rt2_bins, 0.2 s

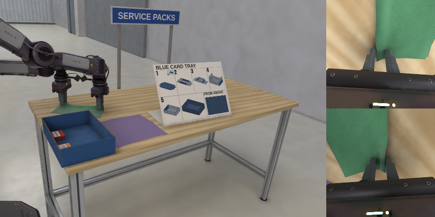R 599 -9 18, 1 1 -100, 69 73 2, 20. L 450 133 17, 1 2 -100, -69 -73 -2, 20. Base. Camera 145 -1212 533, 54 76 -37, 83 -56 7

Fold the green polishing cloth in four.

0 131 132 127 137 121 128 208 132 132 128 136 121 127 208 128 128 128
